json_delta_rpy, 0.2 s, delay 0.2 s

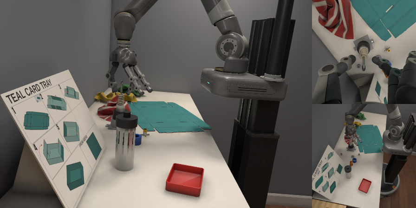R 518 5 173, -1 0 -100, -85 53 1, 47, tips 0 -36 176, 30 123 159, 0 34 178, -30 118 163. Camera 456 1182 405, -8 -97 -24, -100 6 8

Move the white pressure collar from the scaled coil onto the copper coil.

{"arm": {"position": {"x": -0.3, "y": 0.5, "z": -20.3}, "grip": 0.30}}
